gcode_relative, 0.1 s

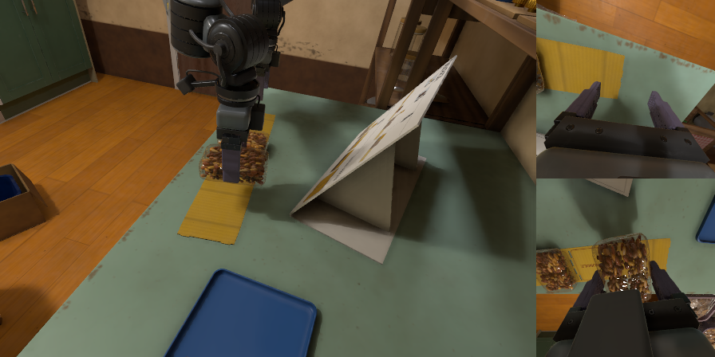R 251 -305 103, 0 0 -100, 66 -75 0, 81. L -20 14 72, 0 0 -100, -60 80 0, 84. Base. Camera 601 -594 432, -52 58 -63, 69 72 8

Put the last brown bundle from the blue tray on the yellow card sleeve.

T1 G91 G1 X-14.1 Y11.5 Z-2.9 A0.2 B0.0 C-1.5 S78.0
